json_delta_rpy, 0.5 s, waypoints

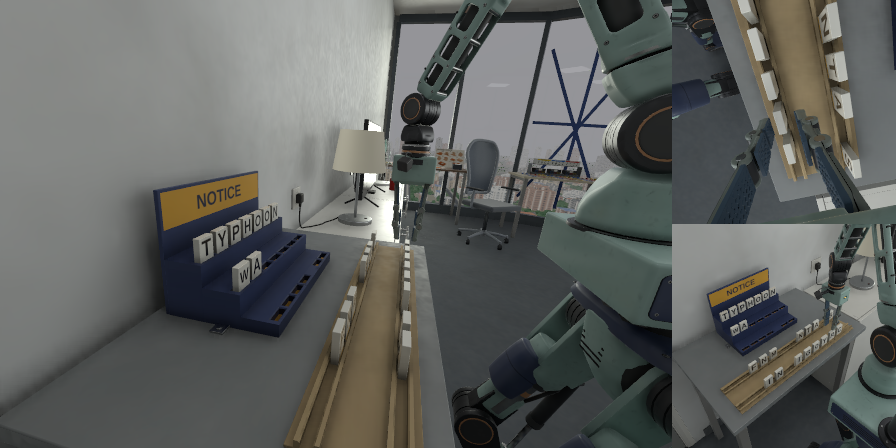R 357 -186 101, -1 1 -100, 100 -2 -1, 30. Base. Camera 392 544 312, 18 -94 -28, -98 -21 6

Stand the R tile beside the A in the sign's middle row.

{"arm": {"position": {"x": -8.5, "y": -7.9, "z": -16.0}, "rotation": {"roll": -0.4, "pitch": -0.1, "yaw": -0.1}}, "base": {"forward": -0.4, "left": 0.2, "turn_left": -0.1}}
